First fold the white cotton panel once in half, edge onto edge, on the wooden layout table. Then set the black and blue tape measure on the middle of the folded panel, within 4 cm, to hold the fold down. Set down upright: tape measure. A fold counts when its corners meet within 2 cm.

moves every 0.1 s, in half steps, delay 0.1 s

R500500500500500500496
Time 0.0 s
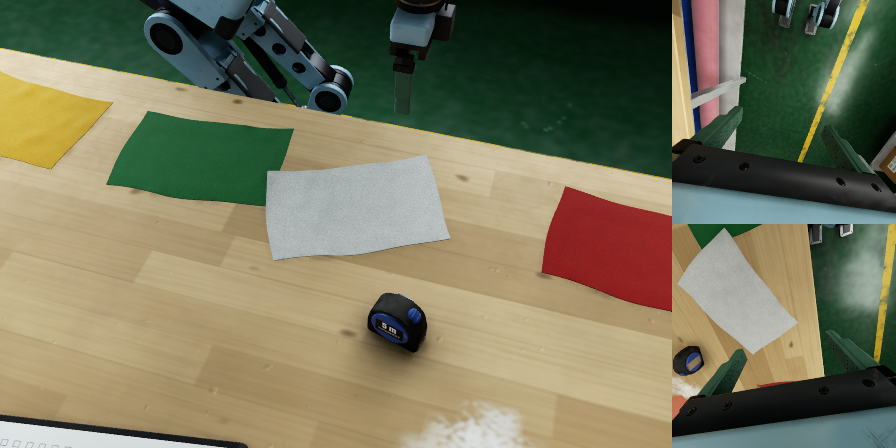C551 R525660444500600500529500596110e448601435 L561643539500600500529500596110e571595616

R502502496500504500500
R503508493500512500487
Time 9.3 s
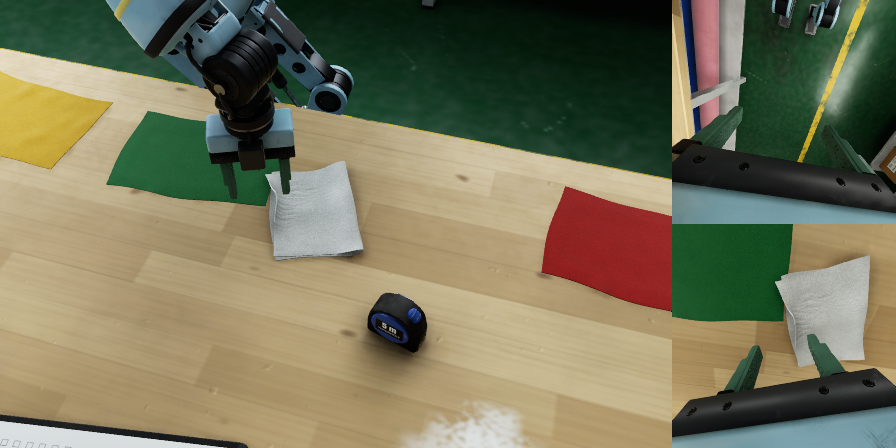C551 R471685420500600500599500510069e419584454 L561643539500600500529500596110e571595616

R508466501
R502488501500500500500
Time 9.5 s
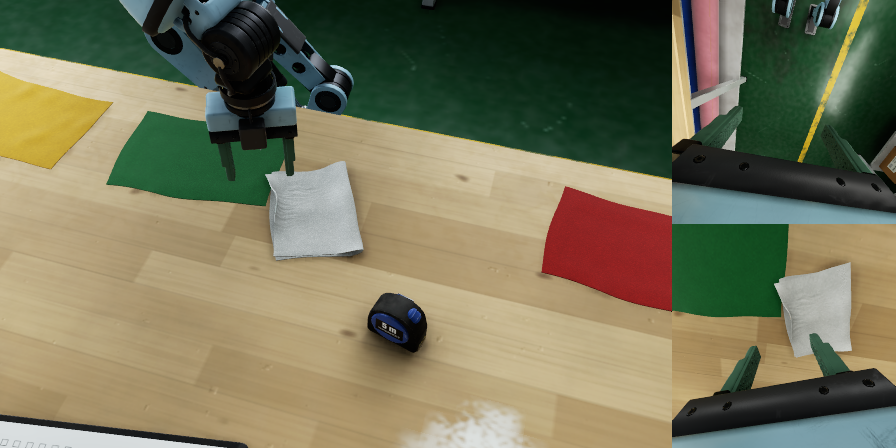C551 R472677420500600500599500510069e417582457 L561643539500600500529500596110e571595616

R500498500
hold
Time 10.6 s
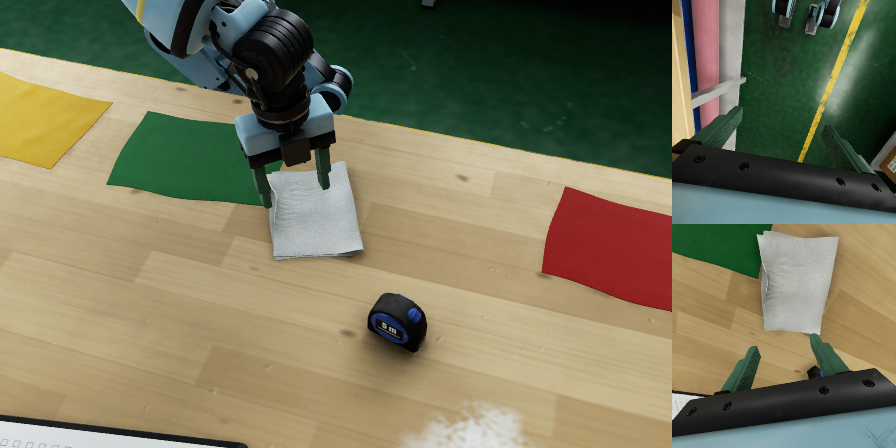C551 R487675404506600493591497542069e423592447 L561643539500600500529500596110e571595616

R584506411486448492500
R584512411486452492503
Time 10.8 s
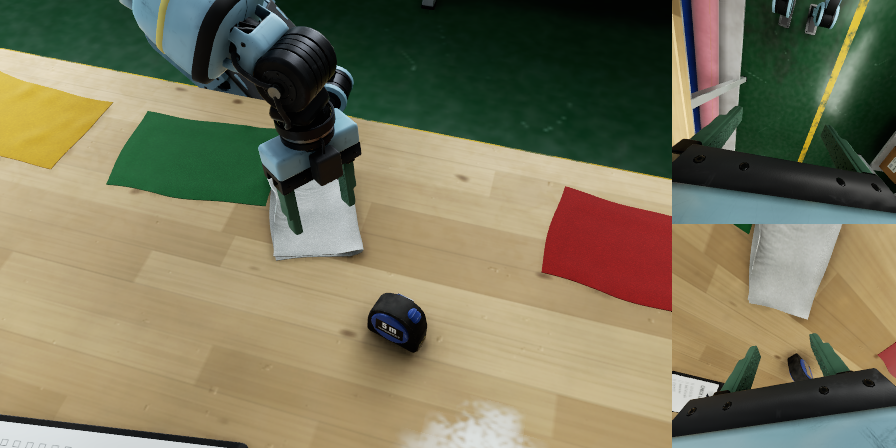C551 R496675395512599490580497560069e427600441 L561643539500600500529500596110e571595616

R575516423488460493500
R561516434491468494500
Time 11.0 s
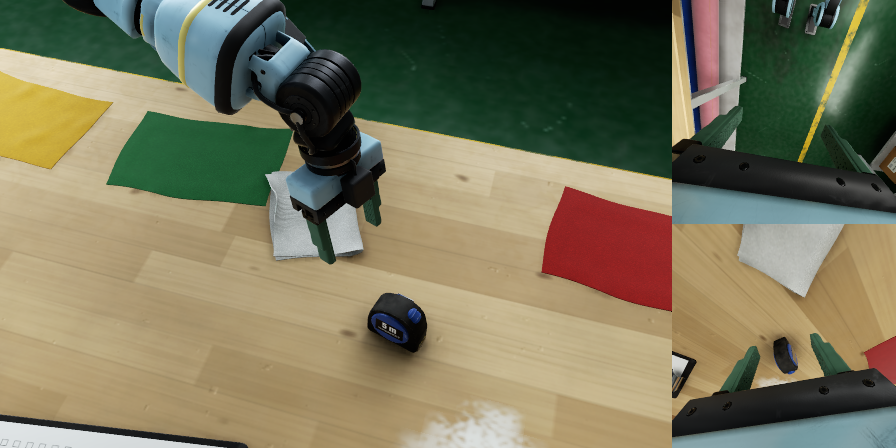C551 R506676385517598488567498574072e434611435 L561643539501600500529500596110e571595616

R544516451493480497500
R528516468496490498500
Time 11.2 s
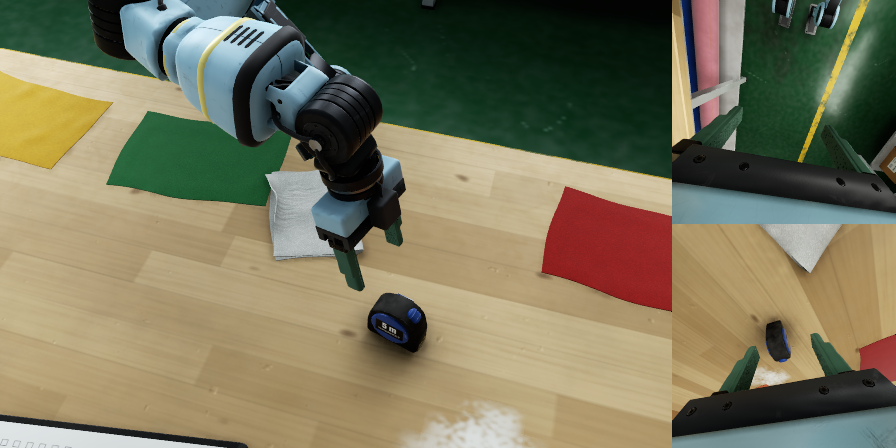C551 R512677378520597487557499582072e440623432 L561643539500600500529500596110e571595616

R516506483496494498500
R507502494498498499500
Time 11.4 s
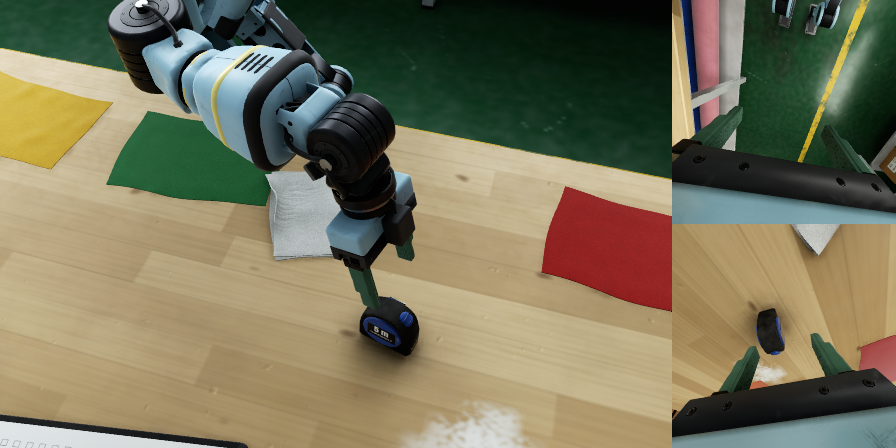C551 R516679374522597487553499585072e446634431 L561643539500600500529500596110e571595616

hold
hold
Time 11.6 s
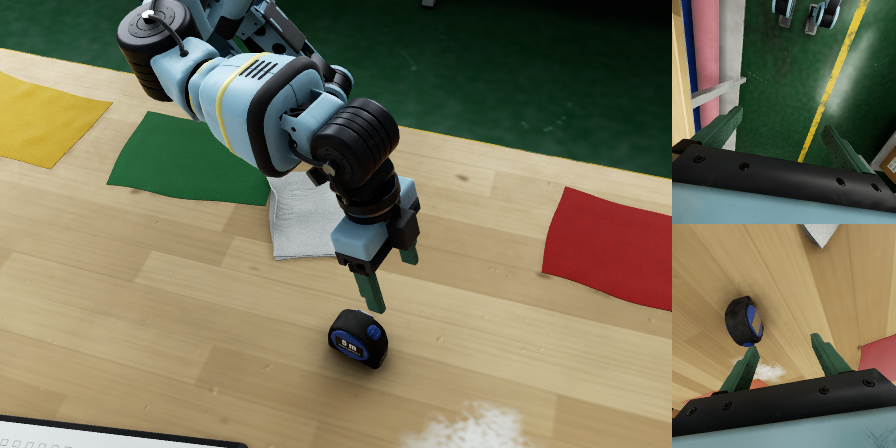C551 R517679373522597486553500585072e446634431 L561643539500600500529500596110e571595616

R494498493502500505500
R486498488505500509500
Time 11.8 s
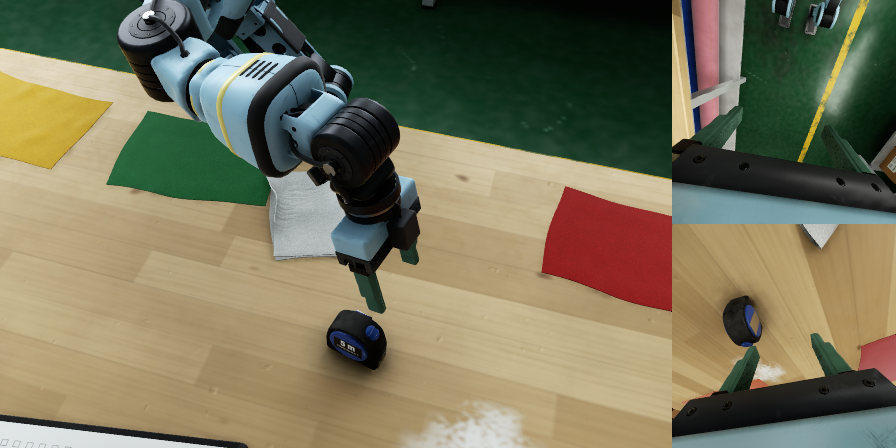C551 R517679373522597486553500585072e446634431 L561643539500600500529500596110e571595616

R480500481510500513500
R471502475512502518500
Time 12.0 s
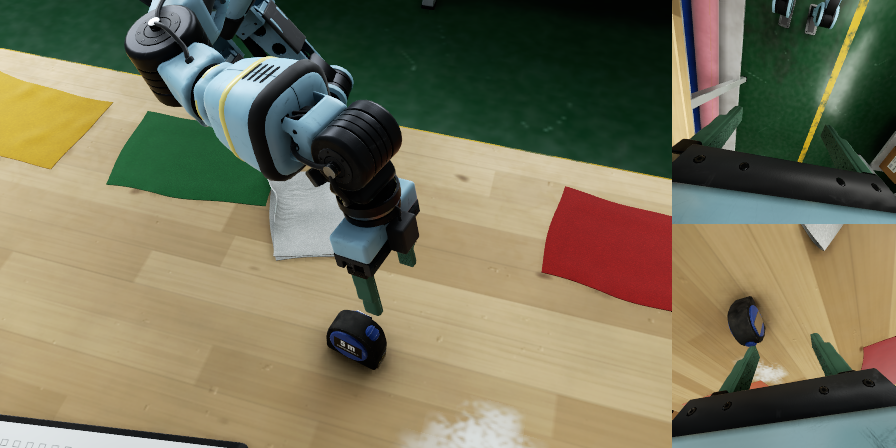C551 R515679372519597488553500585072e449637430 L561643539500600500529500596110e571595616

R470504473513502521500
R469502475511500520500
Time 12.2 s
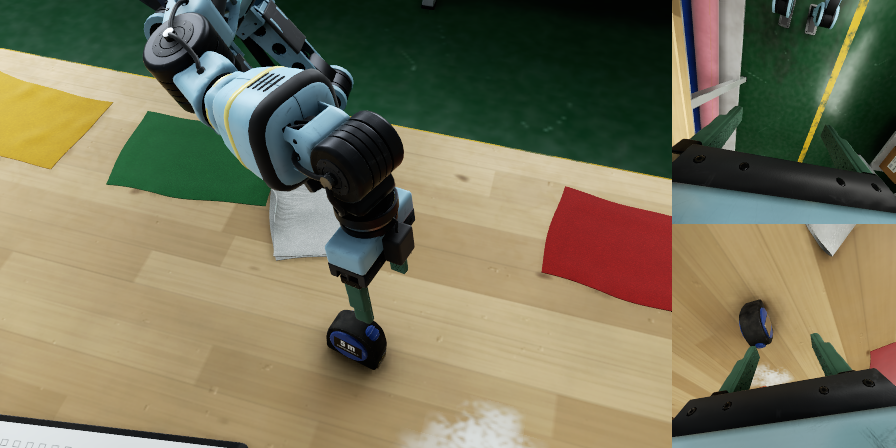C551 R511679368511599494554499584072e459640430 L561643539500600500529500596110e571595616

R476502479508500516500
R485502485506500511500
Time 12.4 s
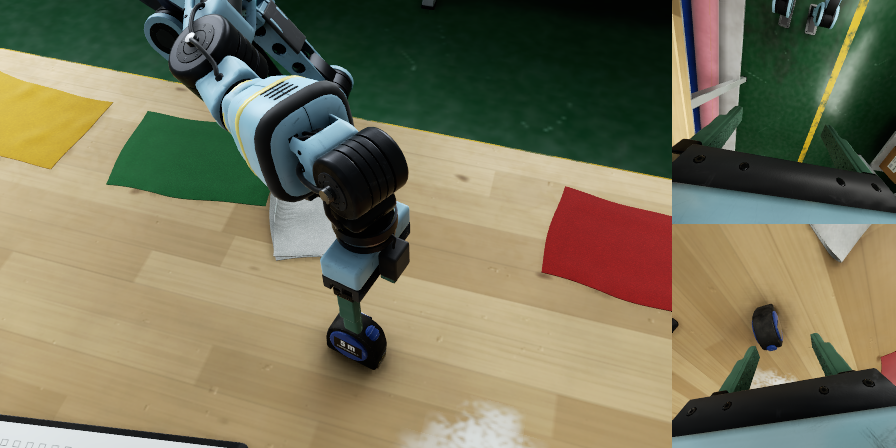C551 R509679366505600497554499584072e463639430 L561643539500600500529500596110e571595616

R492502493
hold
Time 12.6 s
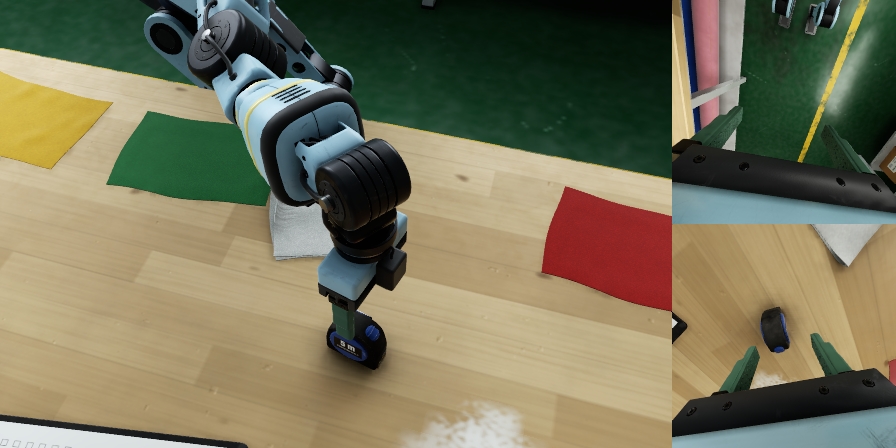C551 R507679364501600500554499584072e469637430 L561643539500600500529500596110e571595616

R498500499499500502500
hold
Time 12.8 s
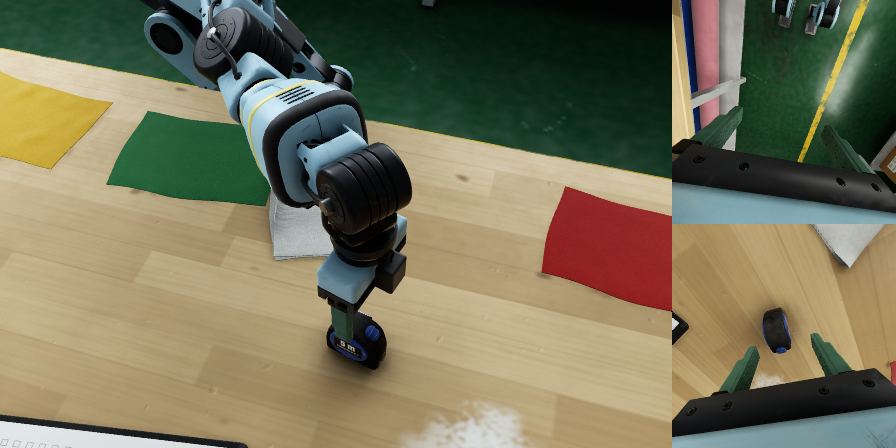C551 R507679364501600500553500584072e470637430 L561643539500600500529500596110e571595616

hold
R495512496500498500500
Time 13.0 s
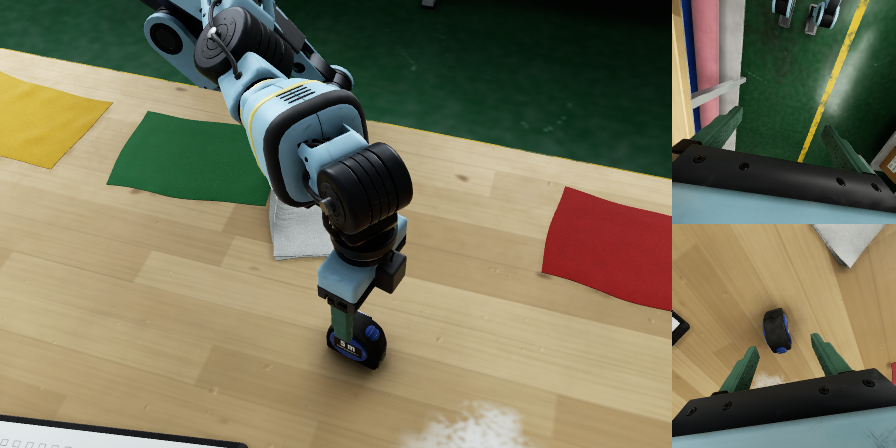C551 R507679364500600500553500584072e470637430 L561643539500600500529500596110e571595616

R490526494500496500500
R490546494500496500500
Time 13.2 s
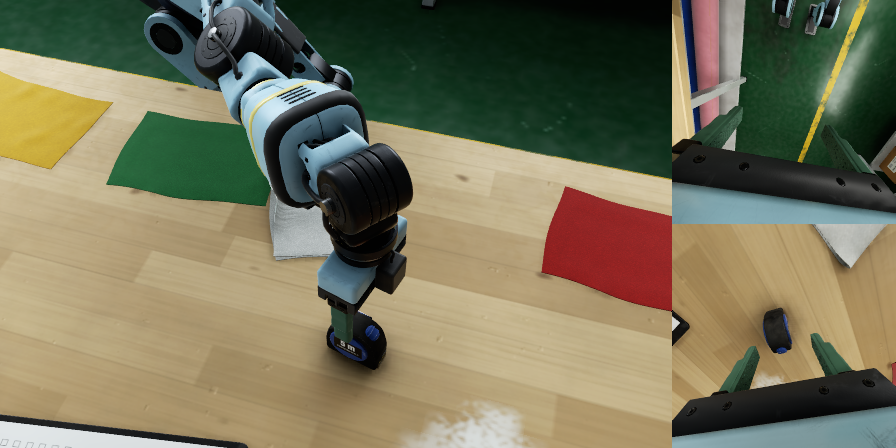C551 R506680363500600500553500585072e470637430 L561643539500600500529500596110e571595616

R491560496500496500500
R494562498
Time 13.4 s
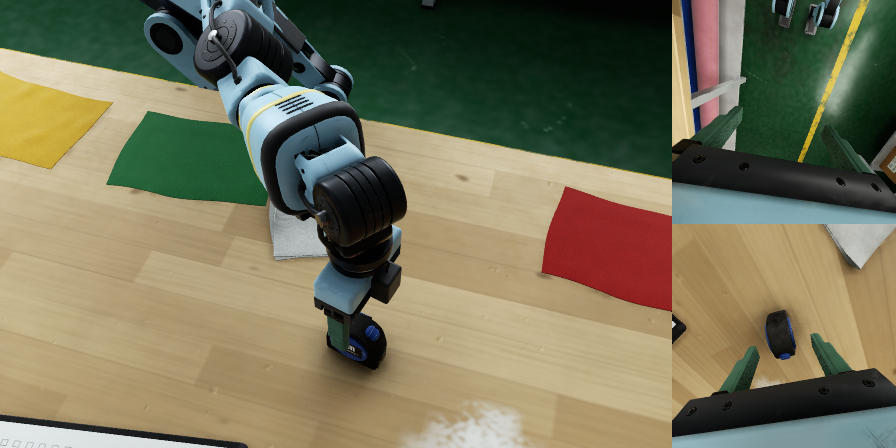C551 R505687363500600500551500586072e469640431 L561643539500600500529500596110e571595616

R499552497
R500536500
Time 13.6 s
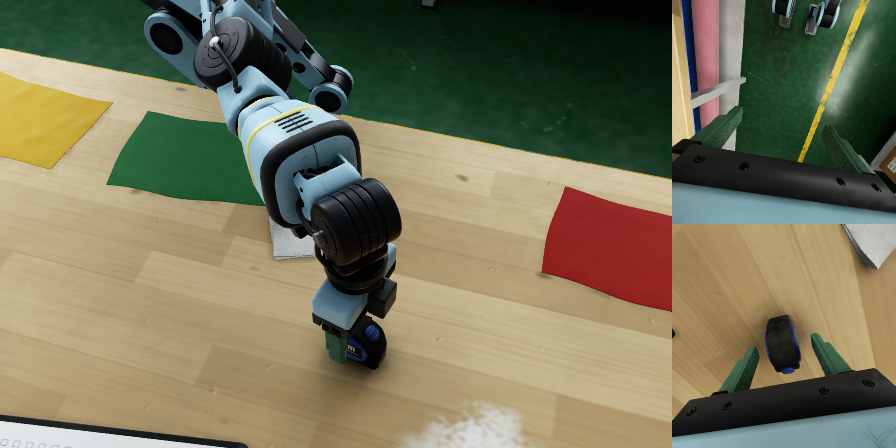C551 R504692363500600500551500586072e469641431 L561643539500600500529500596110e571595616

R502522501
R500510500
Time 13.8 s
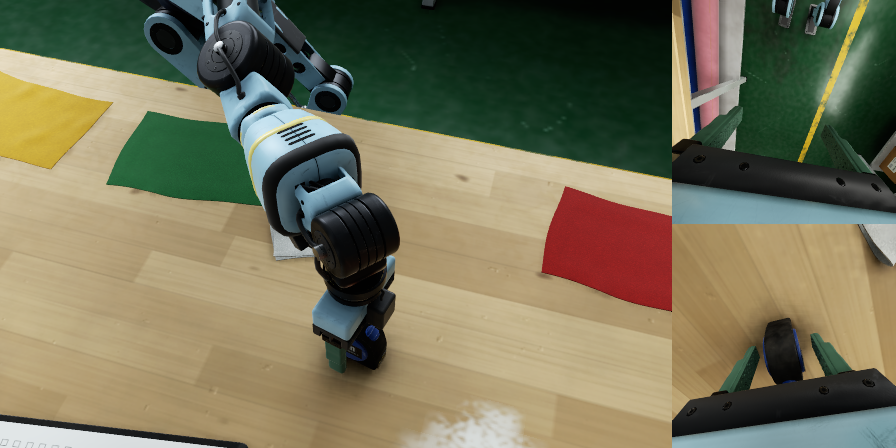C551 R504696363500600500551500586072e470643431 L561643539500600500529500596110e571595616

hold
hold
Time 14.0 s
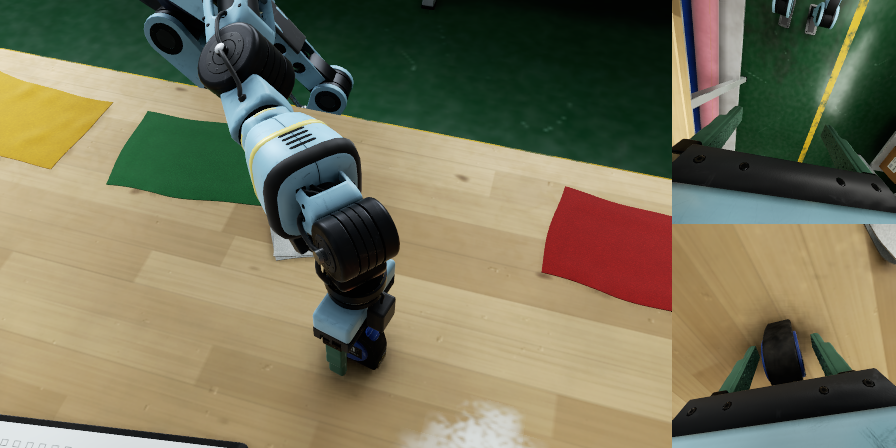C551 R504698363500600500551500586072e470643431 L561643539500600500529500596110e571595616

R500498500500500500460
R500500500500500500460
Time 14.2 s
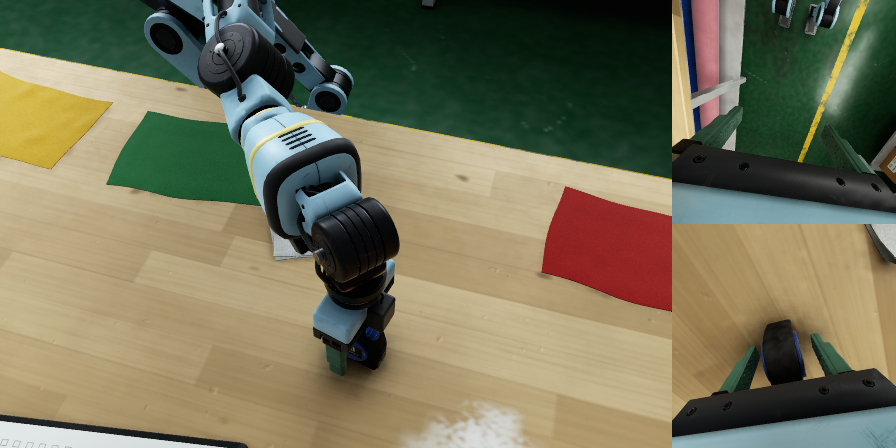C551 R504698363500600500551500586072e470643431 L561643539500600500529500596110e571595616

R500500500500500500460
R500500500500500500460
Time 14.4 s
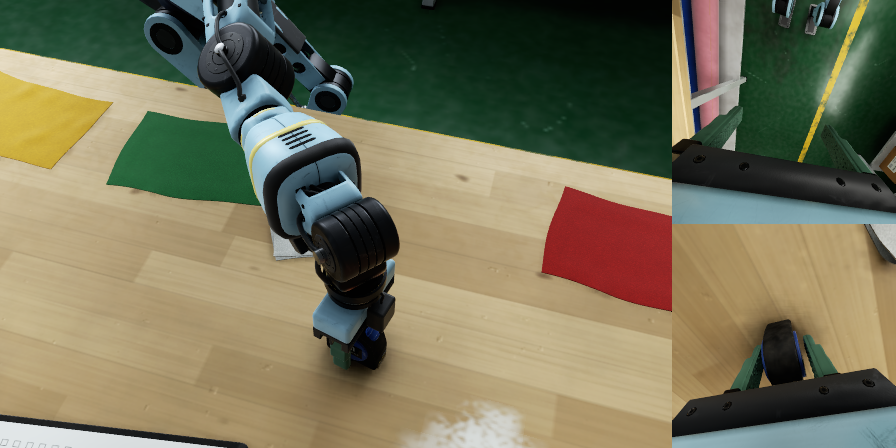C551 R504698363500600500551500586046e470643431 L561643539500600500529500596110e571595616

R500500500500500500461
hold
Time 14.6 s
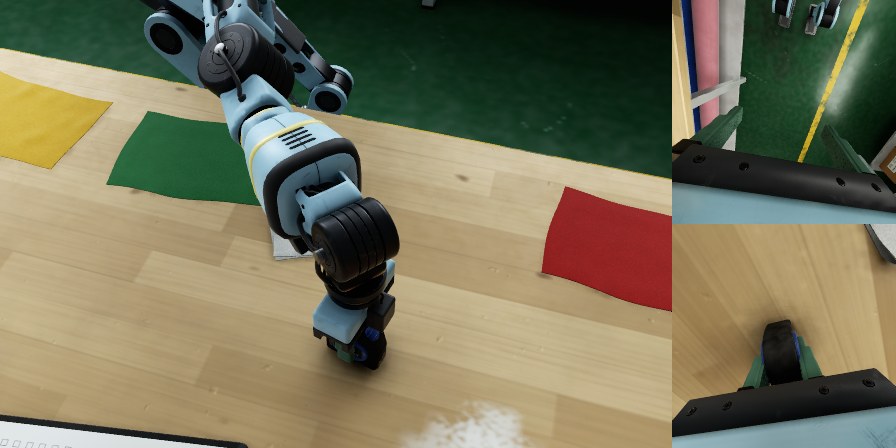C551 R504698363500600500551500586032e470643431 L561643539500600500529500596110e571595616

R499496502
R498484510
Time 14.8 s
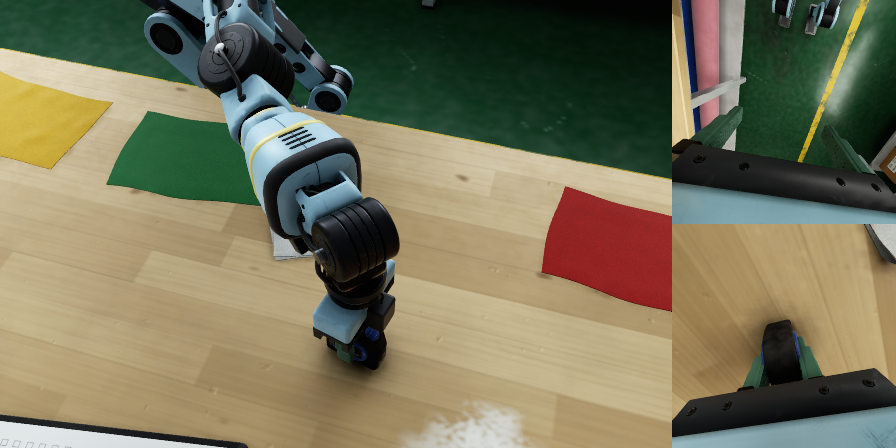C551 R504698363500600500551500586032e470643431 L561643539500600500529500596110e571595616

R494468521
R489456539498500499500
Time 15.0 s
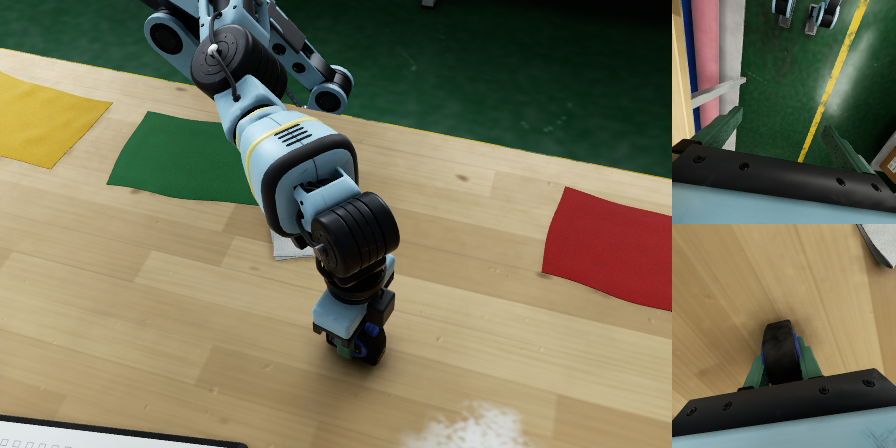C551 R504696364500600500551500586032e467644431 L561643539500600500529500596110e571595616

R485448552e403466495
R483446562e401430499
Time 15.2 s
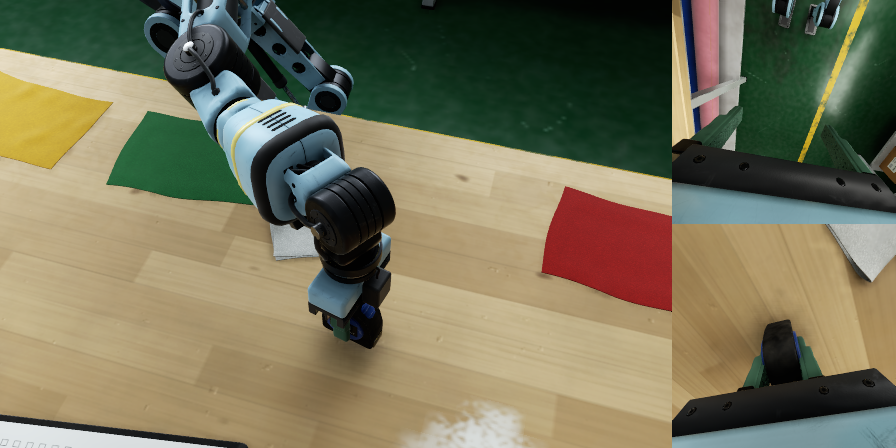C551 R503691369500600499551501586032e459643431 L561643539500600500529500596110e571595616

R482454577501500498500
R480464591e413372516
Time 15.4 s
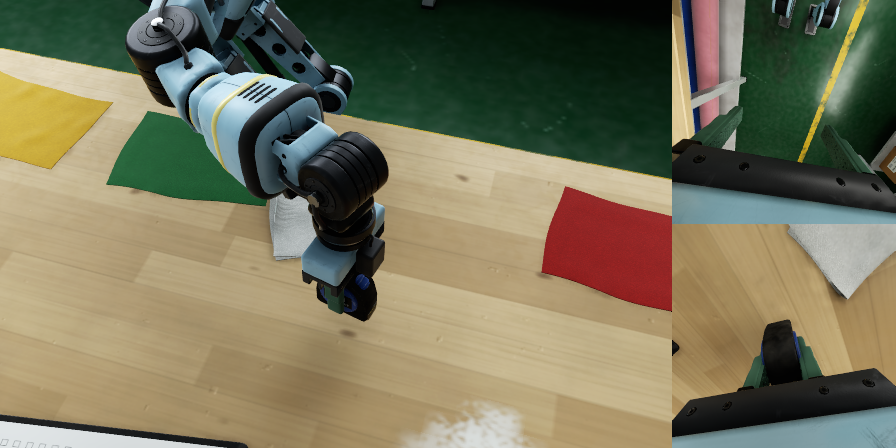C551 R500685378500600499550501586032e443630431 L561643539500600500529500596110e571595616

R475472609502500501500
R468482616
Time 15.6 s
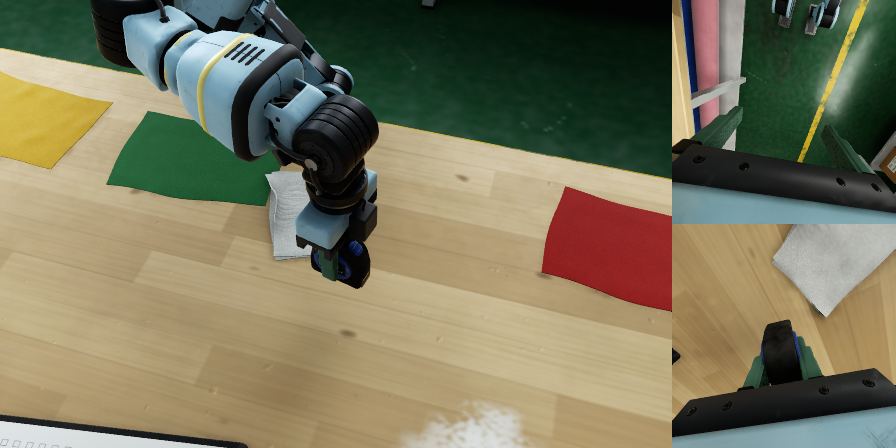C551 R498683387500600499550501586032e439622432 L561643539500600500529500596110e571595616

R465498622
R466514620
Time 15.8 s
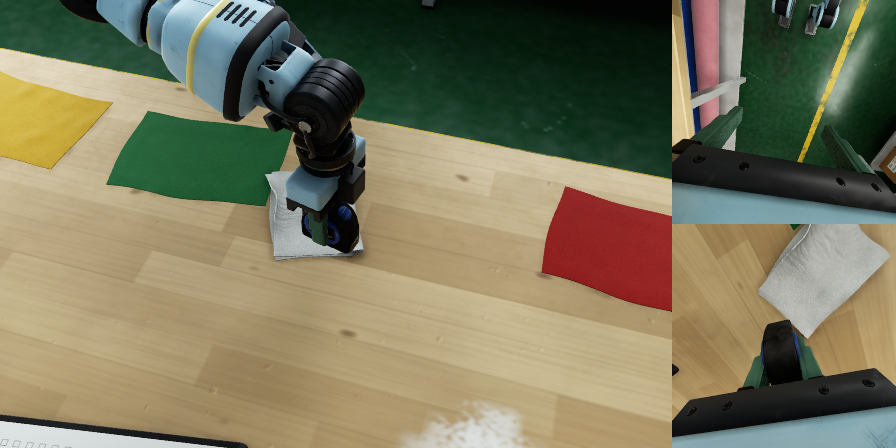C551 R495682400499600499550501586032e432609436 L561643539500600500529500596110e571595616

R473534603
R481552579
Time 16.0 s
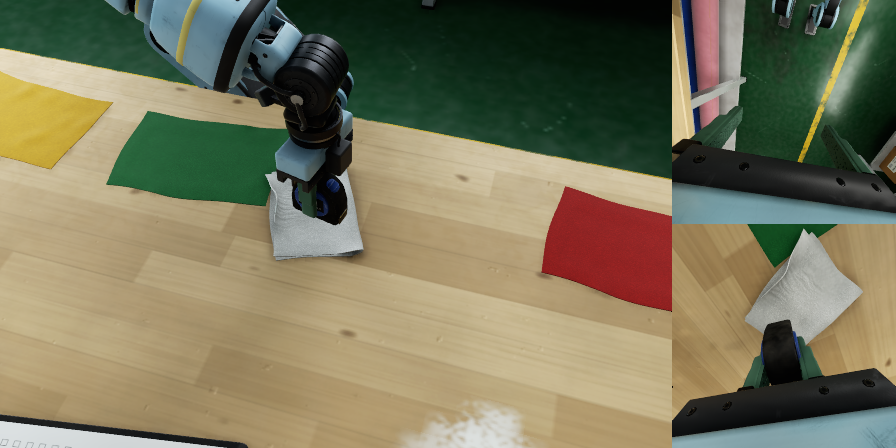C551 R491684413500600500550501586032e427601441 L561643539500600500529500596110e571595616

R488556549
R493550523
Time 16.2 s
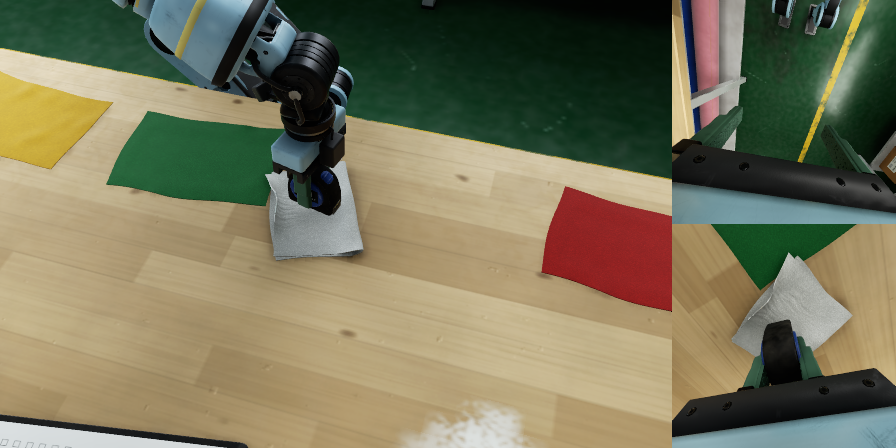C551 R489692421500600500551500586032e425599442 L561643539500600500529500596110e571595616

R497536507
R499520502
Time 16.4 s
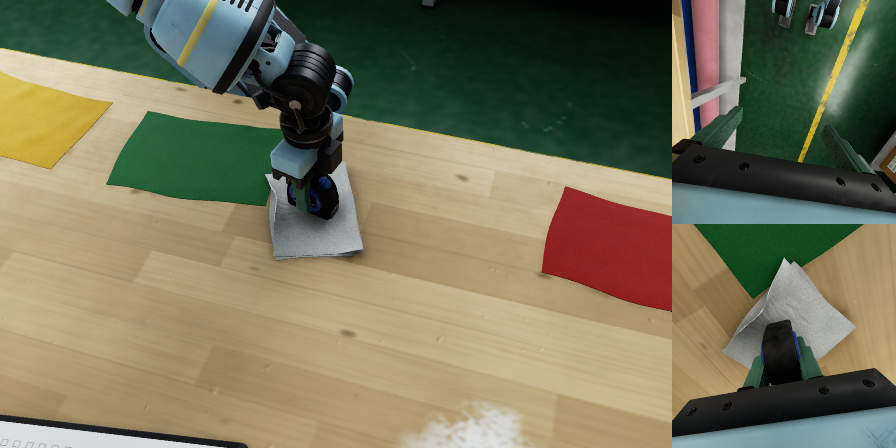C551 R489696422500600500551500586032e426600442 L561643539500600500529500596110e571595616

hold
R500500500
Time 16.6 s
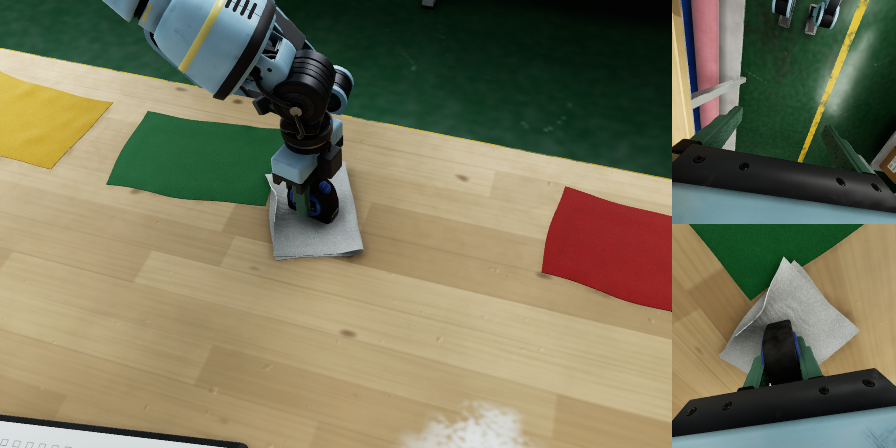C551 R489698422500600500551500586032e426601441 L561643539500600500529500596110e571595616

hold
hold
R500500500500500500530
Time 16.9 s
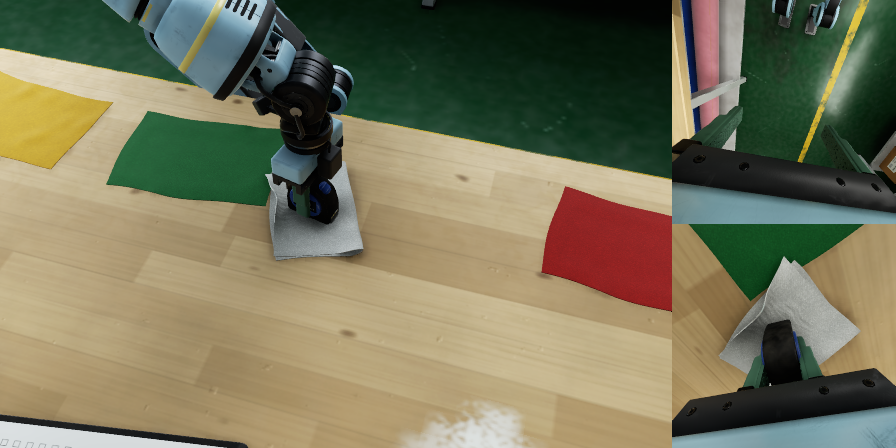C551 R489698422500600500551500586032e426601441 L561643539500600500529500596110e571595616

hold
hold
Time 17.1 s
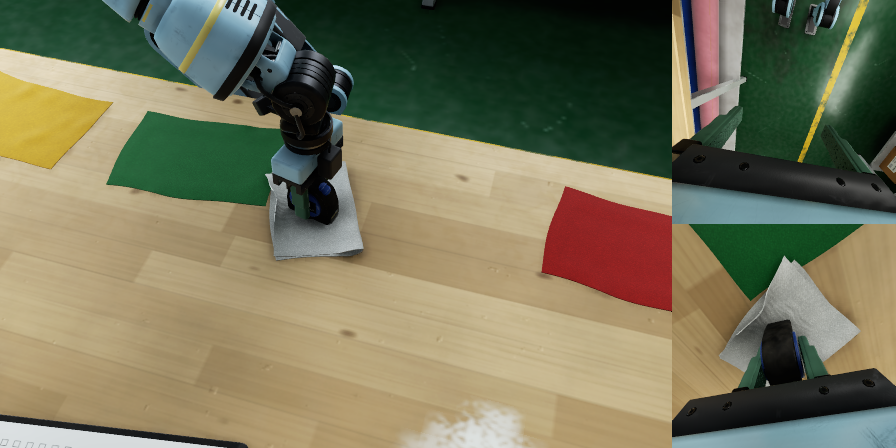C551 R489698422500600500551500586047e426601441 L561643539500600500529500596110e571595616

hold
R500496500
